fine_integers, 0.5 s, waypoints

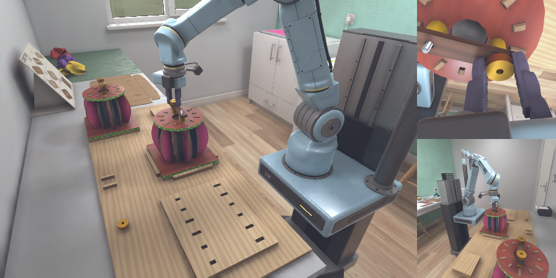R 431 -245 213, 0 0 -100, 49 -87 0, 24. Base. Camera 677 475 540, -38 -76 -53, -89 45 0
43058,-24531,21251,-30395,-7905,-21,2449,0,0,0

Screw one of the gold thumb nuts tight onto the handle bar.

44285,-24580,21251,-30038,9177,0,2062,-1,0,0
